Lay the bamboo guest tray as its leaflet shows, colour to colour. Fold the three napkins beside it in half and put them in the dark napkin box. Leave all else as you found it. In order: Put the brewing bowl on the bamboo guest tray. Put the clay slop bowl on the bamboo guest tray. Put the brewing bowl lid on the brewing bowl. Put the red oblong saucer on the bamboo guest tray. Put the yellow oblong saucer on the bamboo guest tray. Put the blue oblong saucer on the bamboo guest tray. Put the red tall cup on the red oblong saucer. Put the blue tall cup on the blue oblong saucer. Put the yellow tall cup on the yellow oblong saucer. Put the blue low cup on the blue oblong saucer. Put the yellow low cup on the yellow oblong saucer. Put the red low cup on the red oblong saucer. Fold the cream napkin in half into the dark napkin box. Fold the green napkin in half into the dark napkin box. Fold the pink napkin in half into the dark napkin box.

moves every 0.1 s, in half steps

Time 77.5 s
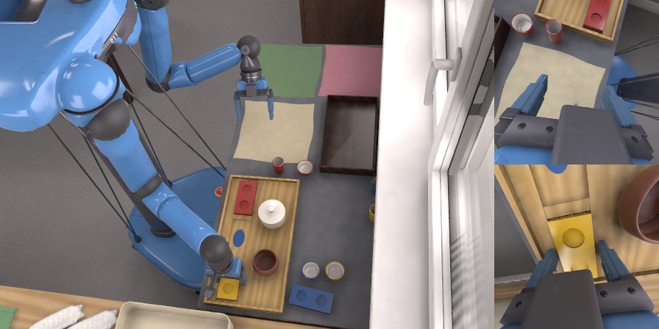C558 R434868378500600500599500483072e380818436 L458842504498582442400500504094e382816536

hold
hold
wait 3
R498494500
R498484500
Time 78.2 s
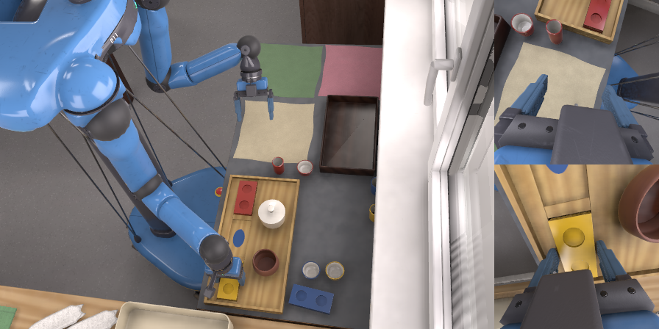C558 R434867378500600500599500483066e380818436 L458842504498582442400500504094e382816536

R500472500
R502462500
R508460498500502500500
R514464493500506500500
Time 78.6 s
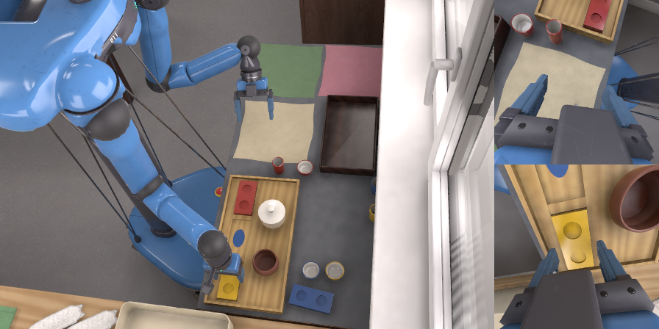C558 R435859378500600500598500482066e381818434 L458842504498582442400500504094e382816536

R518474491502514500500
R522484491502522500500
R529490488500528500500
R535494486500530498500
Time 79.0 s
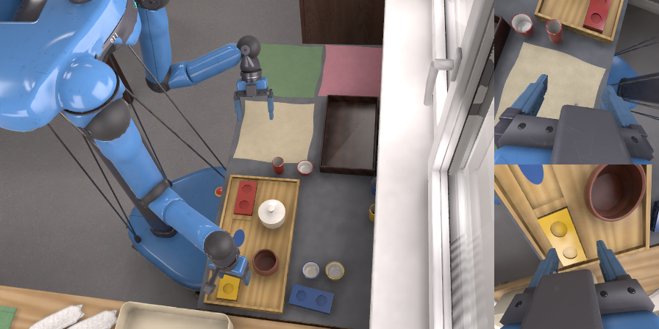C558 R441855375501600500594499465066e385818430 L458842504498582442400500504094e382816536

R537494486500532498500
R537494484500532498500
R537494484500532498500
R539494484500532498500
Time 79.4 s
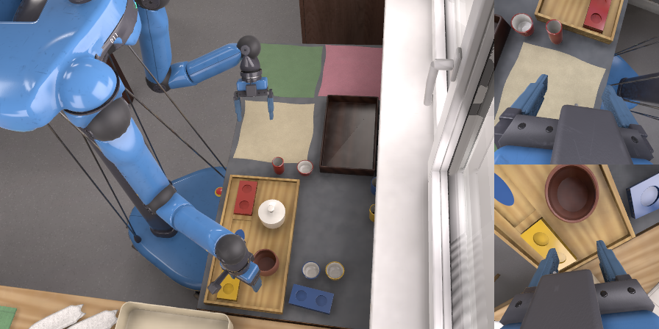C558 R449854372502600500582498442066e391818424 L458842504498582442400500504094e382816536

R539494486500532498500
R537496486502532498500
R539496486502530498500
R539496488500530498500
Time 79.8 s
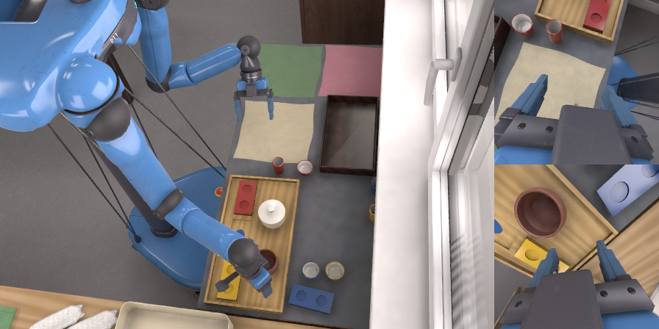C558 R458853368503600500565498424066e398817419 L458842504498582442400500504094e382816536

R539498488500532500500
R539500488500532500500
R541500490500532500500
R542500492500532500500
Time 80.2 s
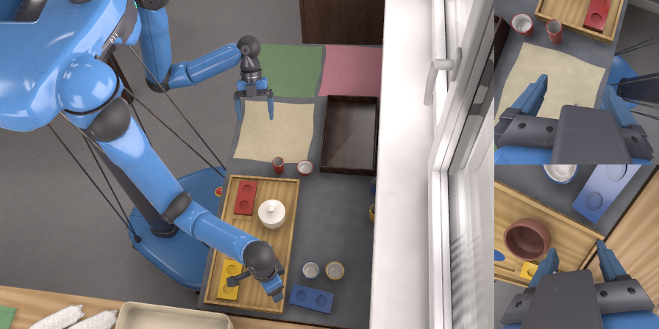C558 R467853366502600499544498410066e404815415 L458842504498582442400500504094e382816536

R542502492500532500500
R542502492500530500500
R542502492502530500500
R542504494502532500500
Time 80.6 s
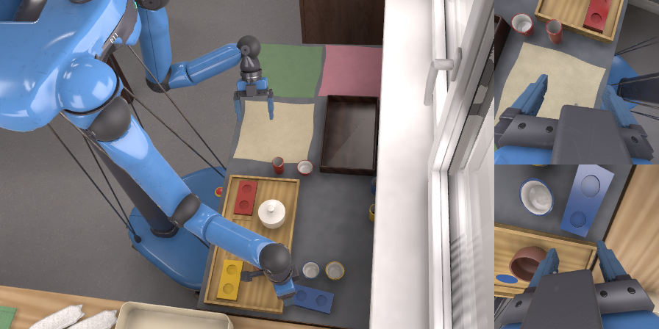C558 R477854364502600500521499402066e411812411 L458842504498582442400500504094e382816536

R542504494500532502500
R542504494500532502500
R544504494500532500500
R542504494500530500500
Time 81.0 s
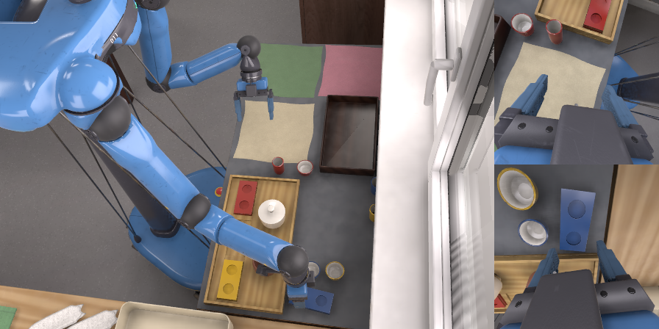C558 R486855362500600499497500400066e419808407 L458842504498582442400500504094e382816536

R540504494500530500500
R536506494502528500500
R530510496502524500500
R524518497500518500500
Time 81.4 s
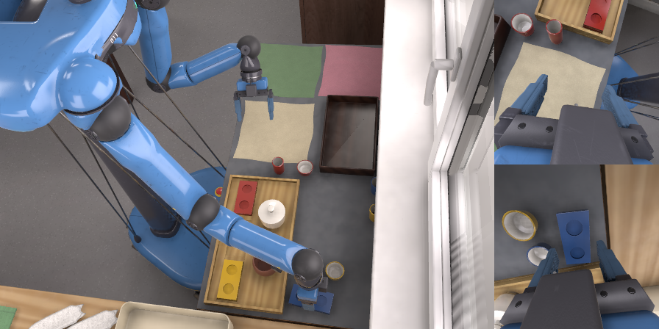C558 R494858361500600500476500403066e426804404 L458842504498582442400500504094e382816536

R516528497498512500500
R510534499500508500500
R506528500500506498500
R502516498
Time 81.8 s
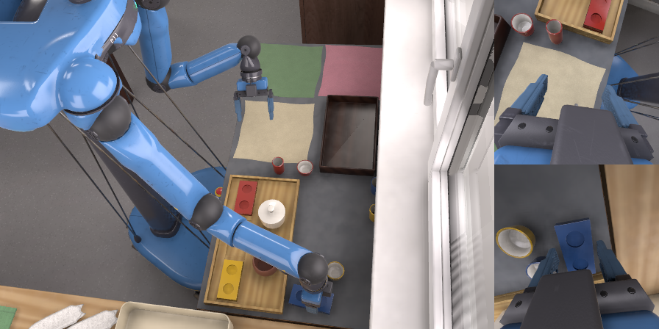C558 R496864361500600500471500404066e428803403 L458842504498582442400500504094e382816536

R500508500500502500500
hold
hold
hold
R500504500
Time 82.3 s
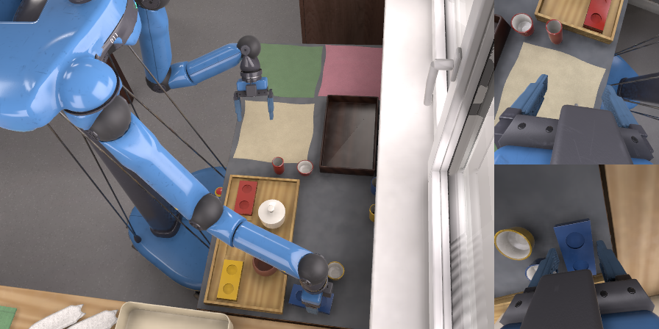C558 R496865361500600500470500405066e428803403 L458842504498582442400500504094e382816536

R500508500
R500514500
R500516500
R500514500
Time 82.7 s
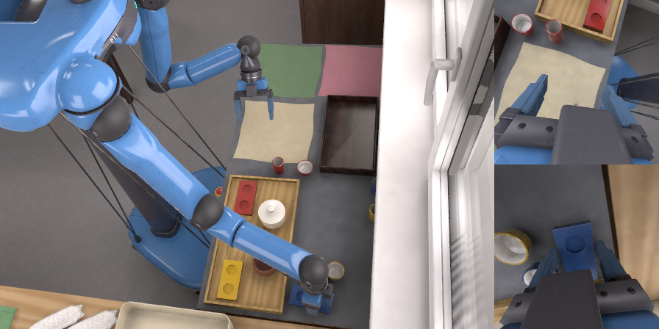C558 R496868361500600500470500405066e428803403 L458842504498582442400500504094e382816536

R500510500
hold
R498502500
hold
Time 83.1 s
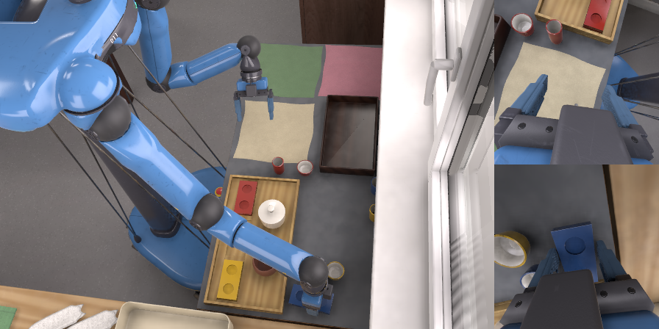C558 R496869361500600500470500405066e429802403 L458842504498582442400500504094e382816536

hold
R500498500500500500495
hold
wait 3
R500500500500500500495
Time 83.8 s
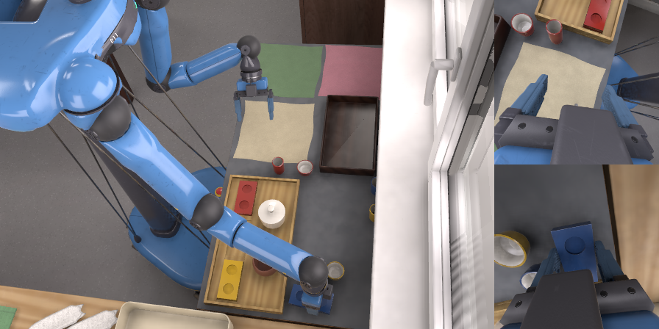C558 R496869361500600500470500405061e429803403 L458842504498582442400500504094e382816536

hold
R500500500500500500495
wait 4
R500494500
R500486500
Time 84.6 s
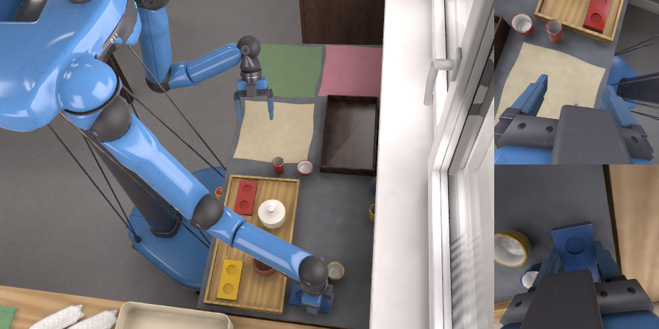C558 R496868361500600500470500405058e428803403 L458842504498582443400500504094e382816536

R500472500
R500460500
R498454502
R494456502500498500500
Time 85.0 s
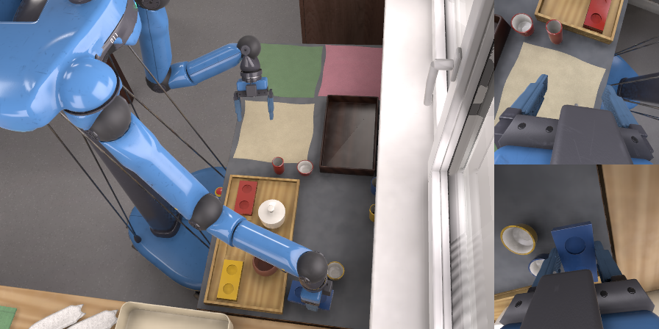C558 R496860361500600500470500405058e428803403 L458842504498582442400500504094e382816536

R488464505500492500500
R482472509500486498500
R473476516500480498500
R463476518498474498500
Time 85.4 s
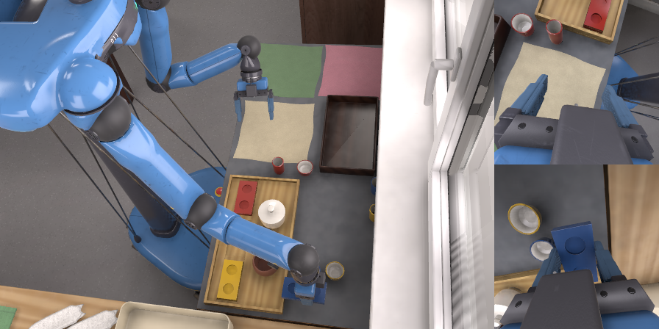C558 R491854363502600500483500402058e424806405 L458842504498582443400500504094e382816536

R457476520498470496500
R453478525500470496500
R453482527500468498500
R455484527498468498500
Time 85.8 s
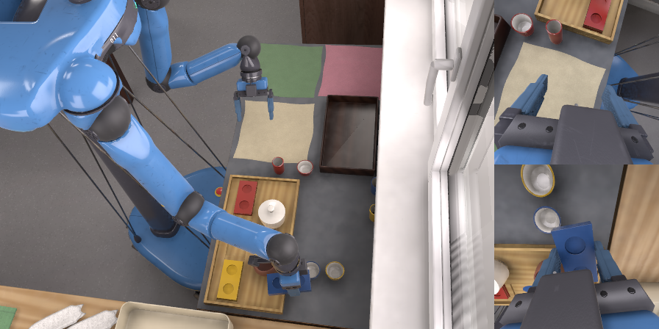C558 R481850369505600499507499400058e414811411 L458842504498582442400500504094e382816536

R458488528498468498500
R458492528498468498500
R458494528498468500500
R458496530498468500500
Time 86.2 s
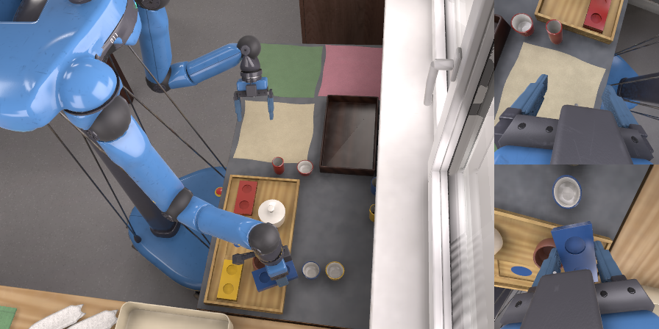C558 R471848375506600499532497405058e405815417 L458842504498582442400500504094e382816536

R460496530498468498500
R460498530498468498500
R460498532496468500500
R460498532496468500500
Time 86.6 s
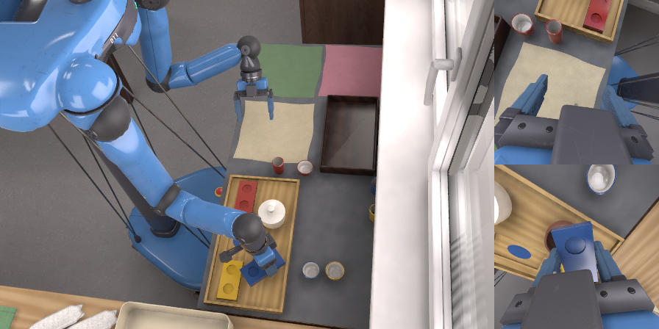C558 R462848383508600498554494416058e396817423 L458842504498582443400500504094e382816536

R460498530498468498500
R460498530498468498500
R460498532498468500500
R462500534498468500500
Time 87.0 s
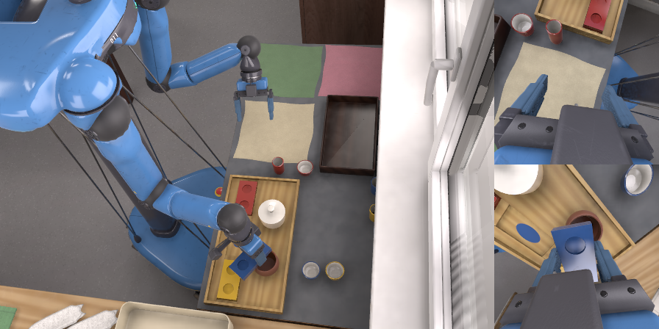C558 R454847390509600498573492432058e386818429 L458842504498582443400500504094e382816536

R466502536498468500500
R468504540498468500500
R469508546498468504500
R469510550498468506500
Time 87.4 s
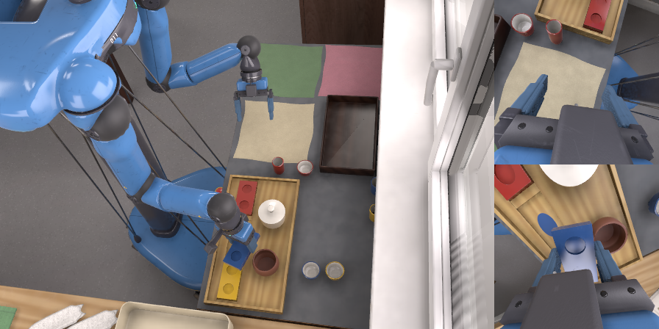C558 R446849399508600499588492453058e376818435 L458842504498582443400500504094e382816536

R471512552500468506500
R475514552500470508500
R481514545498472508500
R484516537500476506500
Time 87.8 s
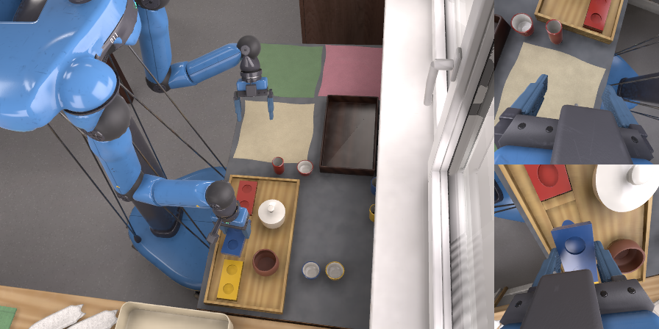C558 R441852410503600499597497474058e368817436 L458842504498582442400500504094e382816536

R490522529500484504500
R493526522500488502500
R497532516500492502500
R501534510500496502500
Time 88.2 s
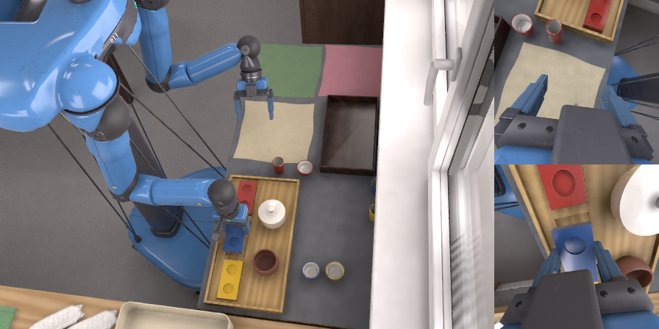C558 R440859415500600500598500482058e365816436 L458842504498582442400500504094e382816536

R502526506
R502516504500498500500
hold
hold
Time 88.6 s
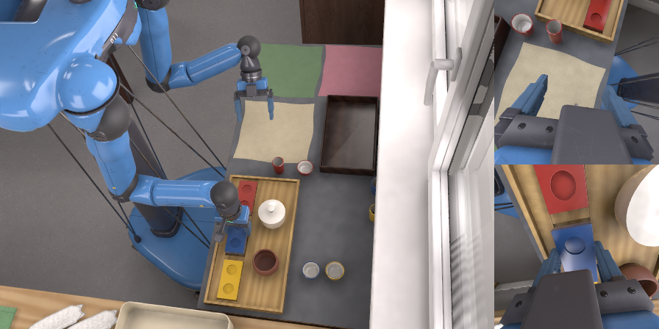C558 R441863415500600500599500483058e364816435 L458842504498582442400500504094e382816536

R500498500
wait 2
R500502500
R500508500
R500510502
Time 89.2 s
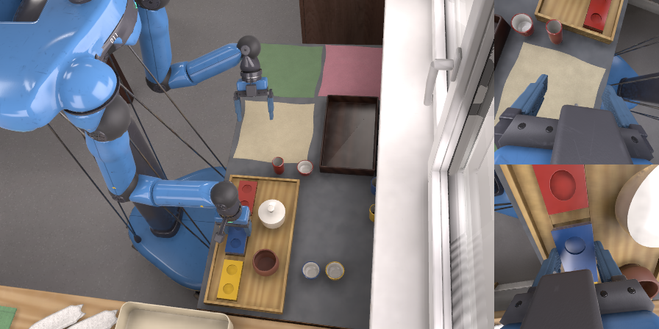C558 R441864415500600500599500483058e364816435 L458842504498582442400500504094e382816536

R498510502
R498510500
R500508500
R500506500
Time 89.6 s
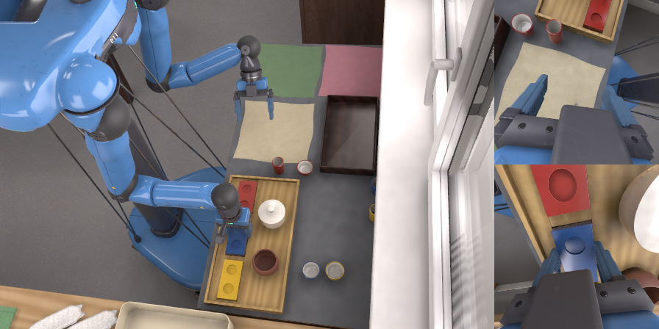C558 R441866415500600500599500483058e364816436 L458842504498582442400500504094e382816536

R500504500
R500502500
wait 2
R500500500500500500515
R500500500500500500508
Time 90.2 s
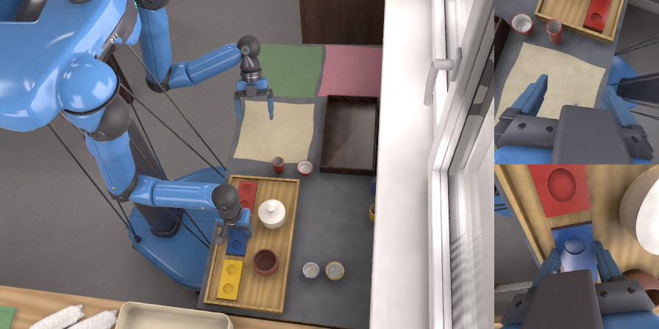C558 R441867415500600500599500483058e364816436 L458842504498582442400500504094e382816536

hold
hold
hold
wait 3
R500494500
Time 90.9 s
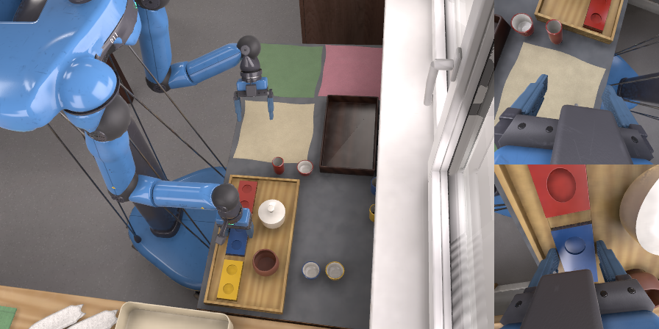C558 R441867415500600500599500483066e364816436 L458842504498582442400500504094e382816536

R500486500
R500472500
R500462502
R501462510500504500500
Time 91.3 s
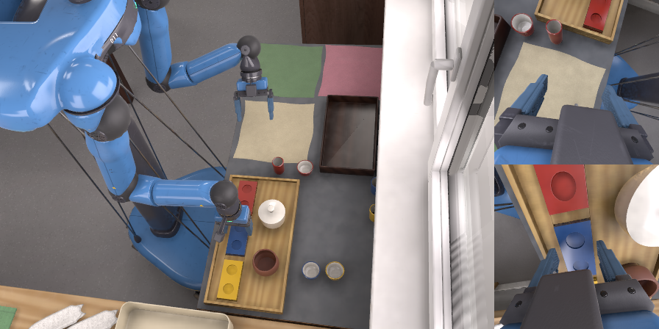C558 R441861416500600500599500483066e364816435 L458842504498582442400500504094e382816536

R503470518502510500500
R503480526502518498500
R506488536502526496497
R506492544502530496500
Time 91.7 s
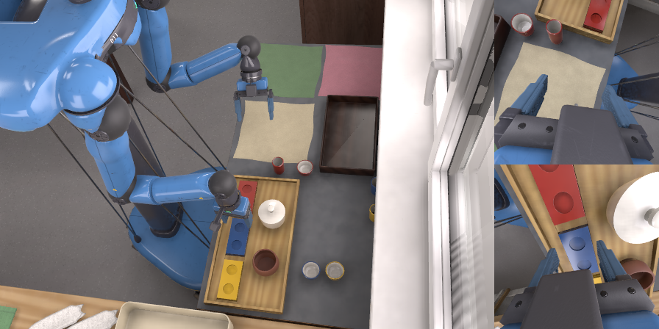C558 R442857421502600500595498470066e364816433 L458842504498582442400500504094e382816536

R507494548502530496500
R507496548502532496496
R507496548502532496496
R507494548502532496500
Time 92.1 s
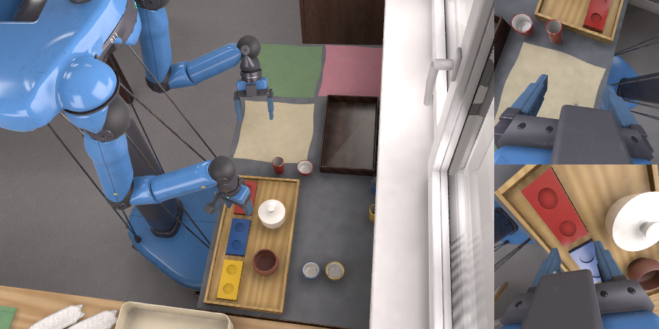C558 R443856432505600500585495448059e363816429 L458842504498582442400500504094e382816536

R509494550502532496500
R511496549502532496500
R511496547504532496497
R513496545504532496500
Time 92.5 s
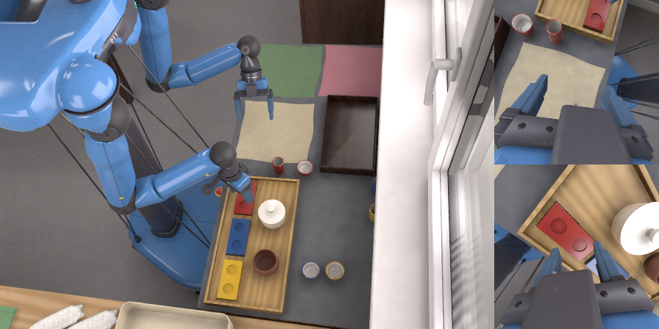C558 R446855443508600499570493428056e365816425 L458842504498582443400500504094e382816536

R514496543502532496500
R516498541502532496500
R518500537504532496500
R520500535506530498500
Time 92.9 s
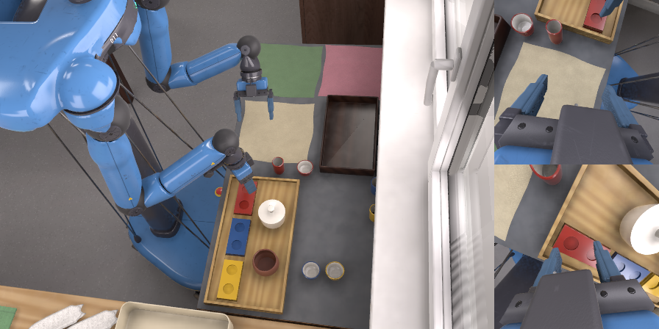C558 R449854452511599498549492413056e371817424 L458842504498582443400500504094e382816536

R520500535506530498500
R522500535506532496500
R524500533504532496500
R524502533504532498500
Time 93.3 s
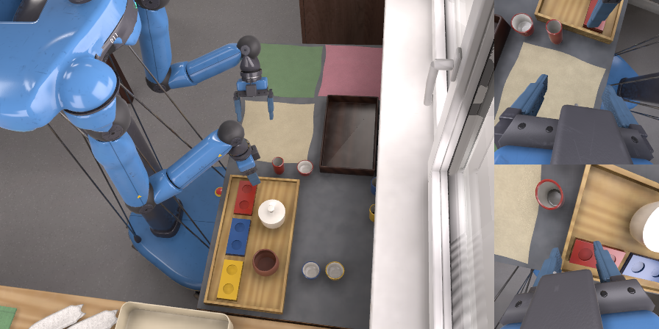C558 R454854459513599498527495404056e378818426 L458842504498582443400500504094e382816536

R524502533504532498500
R526500531506530496500
R524500531506530496500
R522502529504528496500
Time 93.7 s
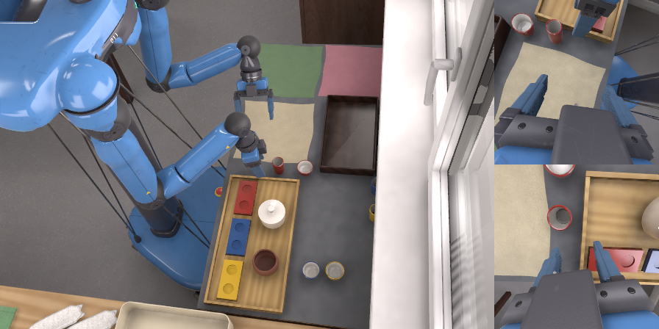C558 R460855467515599498503498400056e384818429 L458842504498582443400500504094e382816536

R519502525504524498500
R517500521504520498500
R513500515502516498500
R509500510500510498500
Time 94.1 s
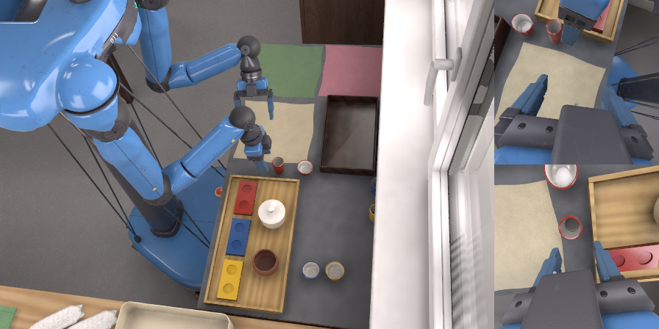C558 R464855471517599497486500401056e388818432 L458842504498582442400500504094e382816536

R504500506500506500500
hold
hold
hold
R504502500
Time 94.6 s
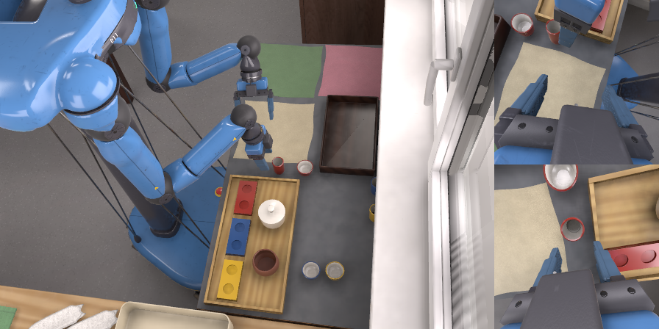C558 R464855472517599497484500401056e389818433 L458842504498582442400500504094e382816536

R510504499
R518510497
R526516495
R530520494
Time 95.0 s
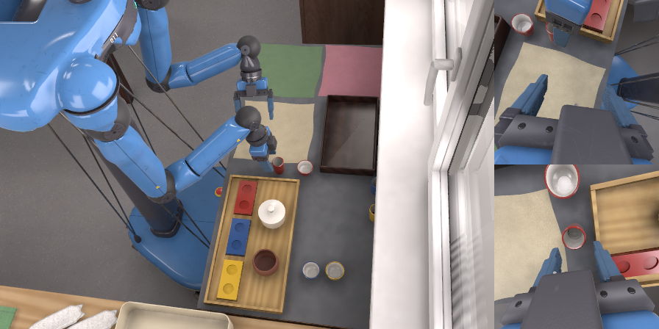C558 R468858471517599497484500401056e391818434 L458842504498582442400500504094e382816536

R530522496
R524524497
R516524497
R510518499
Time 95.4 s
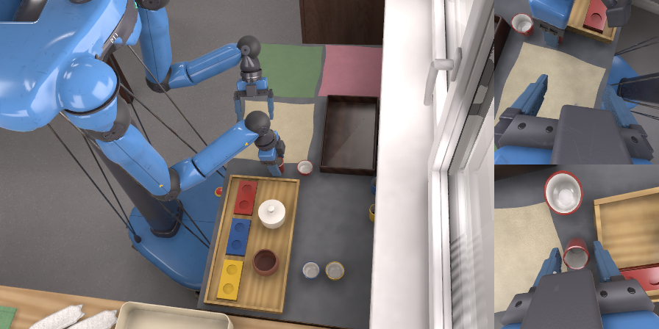C558 R474863470517599497484500401056e394818435 L458842504498582442400500504094e382816536

R506510500
R502504500
R500502500
hold
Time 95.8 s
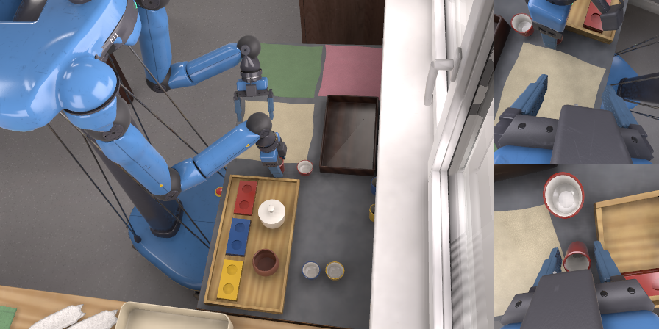C558 R474865470517599497484500401056e395818435 L458842504498582442400500504094e382816536

hold
R500498500500500500497
hold
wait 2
R500500500500500500497
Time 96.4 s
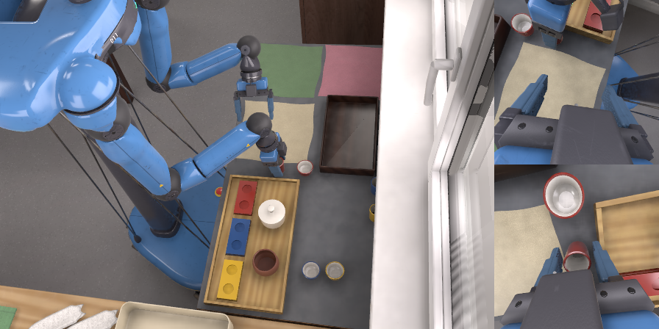C558 R474865470517599497484500401053e395818435 L458842504498582442400500504094e382816536

hold
R500500500500500500497
hold
R500500500500500500497
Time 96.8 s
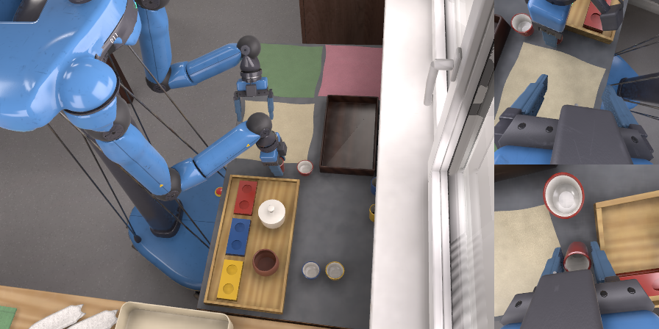C558 R474865470517599497484500401047e395818435 L458842504498582442400500504094e382816536

hold
R500500500500500500497
hold
R500498500500500500497
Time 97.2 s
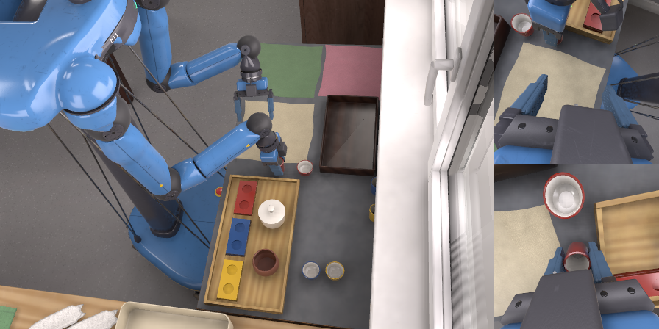C558 R474865470517599497484500401041e395818435 L458842504498582442400500504094e382816536

hold
R500500500500500500497
hold
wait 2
R498494500
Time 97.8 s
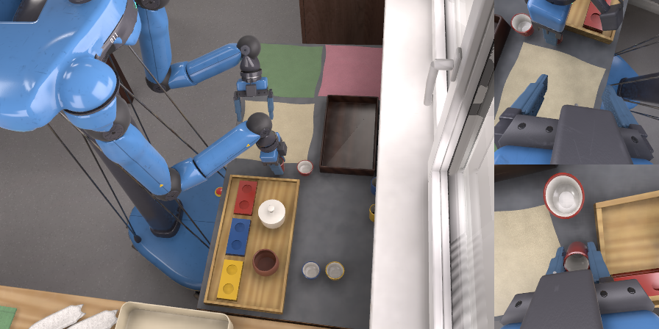C558 R474865470517599497484500401037e395818435 L458842504498582442400500504094e382816536

R498486500
R500476500
R500466500
R498460496
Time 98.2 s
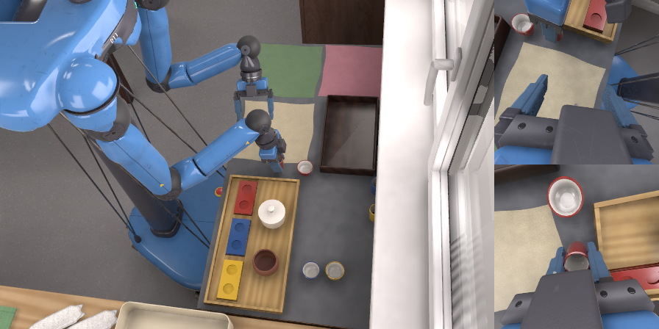C558 R474860470517599497484500401037e395818435 L458842504498582442400500504094e382816536

R492462492
R477470485
R465480476
R452488465
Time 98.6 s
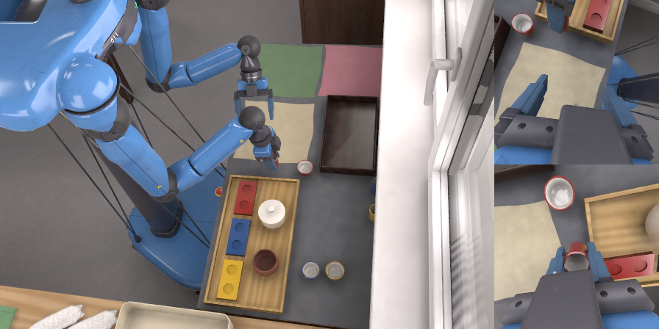C558 R470853467517599497484500401037e392818434 L458842504498582442400500504094e382816536

R439496457
R435500456
R437500455
R444500461500500500500
